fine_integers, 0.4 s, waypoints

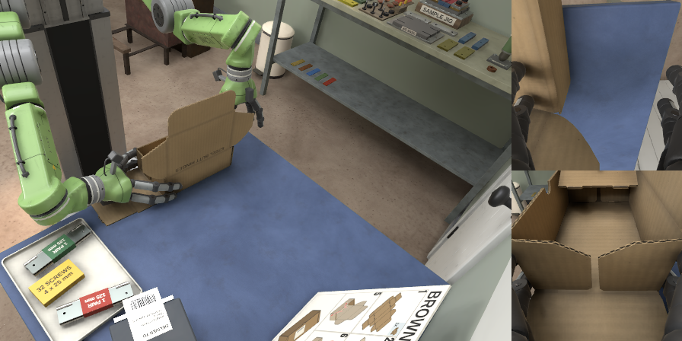R 502 -90 28, 2 96 -29, 100 -2 0, 126, tips 18 -74 146, 18 75 146, -18 68 146, -18 -72 146. L 534 141 80, 13 -2 -99, 6 100 -1, 126, tips 18 72 147, 18 -74 147, -18 -73 147, -18 73 147. Base. Camera 1033 -434 700, -41 58 -71, 71 69 16
50208,-8969,2777,-14398,-14104,-10747,12610,1819,-7401,14617,1842,7511,14632,-1842,6838,14622,-1842,-7190,14631,53396,14074,8016,904,30134,-225,12610,1840,7229,14704,1842,-7361,14654,-1842,-7294,14690,-1842,7265,14693,0,0,0

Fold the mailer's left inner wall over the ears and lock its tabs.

50197,-9001,2768,-14395,-14090,-10731,10484,1819,-3348,15162,1842,1537,14987,-1842,851,14373,-1842,-1240,14622,53198,13046,7547,879,30076,-601,4415,1840,3579,14998,1842,-1901,14852,-1842,-1833,14834,-1842,1823,14826,-2,10,1
